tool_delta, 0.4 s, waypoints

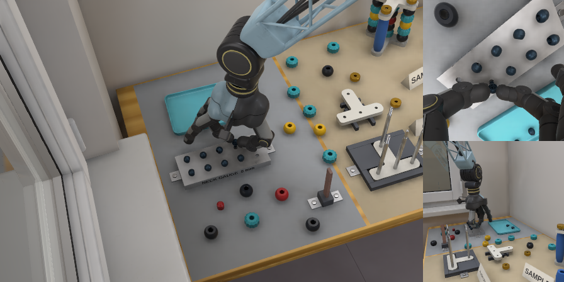R -18 901 710, -11 99 4, -91 -12 39, 7, tips 0 -17 158, 30 94 176, 0 14 161, -30 95 176. Base. Camera 1715, -6 78 62, 100 8 0

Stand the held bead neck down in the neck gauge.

R500499507500487500493t500508495i500500500m500488493r500500500 B500500500
